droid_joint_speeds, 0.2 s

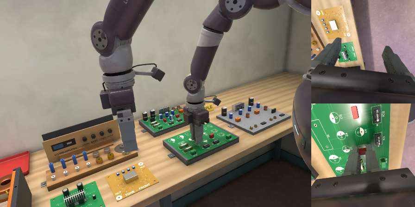R joints -4 33 50 75 0 22 -52, 444 -161 40, 0 0 -100, -83 56 0, 17. L joints -1 37 -2 100 0 46 37, 494 179 235, 0 0 -100, -59 81 0, 94. Torso joints 756. Base. Camera 205 538 482, 47 -81 -36, -88 -46 -11

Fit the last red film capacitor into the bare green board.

[0.01, 0.07, 0.00, -0.05, 0.00, -0.02, -0.01, 1.00, 0.00, 0.00, 0.00, 0.00, 0.00, 0.00, 0.00, 0.00, 0.000, 0.000, 0.000, 0.00]
